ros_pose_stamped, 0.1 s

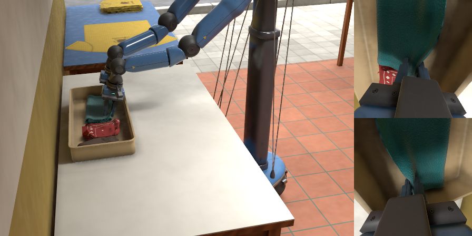R 703 -16 31, 28 -3 -96, 95 -10 28, 10. L 722 163 32, 28 -3 -96, -95 10 -28, 24. Base. Camera 934 1900 909, -26 -85 -47, -95 30 -2
right_pose: {position: {x: 0.7030, y: -0.0165, z: 0.0305}, orientation: {x: 0.736, y: 0.661, z: 0.096, w: 0.105}}
right_gripper: {position: 0.0105}
left_pose: {position: {x: 0.7224, y: 0.1629, z: 0.0317}, orientation: {x: -0.662, y: 0.736, z: -0.105, w: 0.097}}
left_gripper: {position: 0.0244}
base: {forward: 0.0000, left: 0.0000, turn_left: 0.000}

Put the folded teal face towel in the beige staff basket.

right_pose: {position: {x: 0.7031, y: -0.0166, z: 0.0307}, orientation: {x: 0.737, y: 0.661, z: 0.096, w: 0.105}}
right_gripper: {position: 0.0405}
left_pose: {position: {x: 0.7226, y: 0.1628, z: 0.0317}, orientation: {x: -0.662, y: 0.736, z: -0.104, w: 0.097}}
left_gripper: {position: 0.0404}
base: {forward: 0.0000, left: -0.0002, turn_left: 0.000}
